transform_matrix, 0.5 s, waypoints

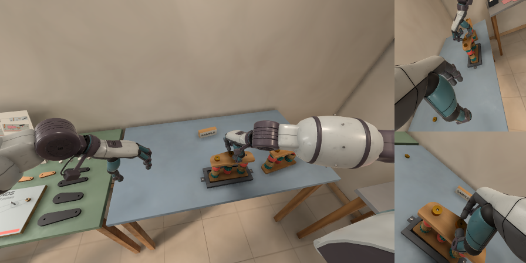R 523 -299 948, -1 -1 -100, 100 9 -1, 16, tips 25 31 133, 26 80 133, 9 56 79. L 498 118 1029, 0 0 -100, -34 94 0, 79, tips 22 -8 153, 34 -107 155, 9 -108 155. Camera 136 -23 1528, 69 -19 -70, -27 -96 0
right matrix: -0.089 0.996 -0.006 0.523 0.996 0.088 -0.009 -0.299 -0.008 -0.007 -1.000 0.948; gripper: 0.016; thumb: 0.025 0.031 0.133; index: 0.026 0.080 0.133; middle: 0.009 0.056 0.079
left matrix: -0.939 -0.344 -0.004 0.498 -0.344 0.939 -0.003 0.118 0.005 -0.002 -1.000 1.029; gripper: 0.079; thumb: 0.022 -0.008 0.153; index: 0.034 -0.107 0.155; middle: 0.009 -0.108 0.155

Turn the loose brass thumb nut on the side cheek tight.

right matrix: -0.661 0.750 -0.004 0.525 0.750 0.661 0.002 -0.298 0.004 -0.001 -1.000 0.950; thumb: 0.024 0.032 0.134; index: 0.026 0.083 0.135; middle: 0.009 0.054 0.092
left matrix: -0.939 -0.344 -0.005 0.499 -0.344 0.939 -0.003 0.118 0.006 -0.001 -1.000 1.028; index: 0.034 -0.108 0.155
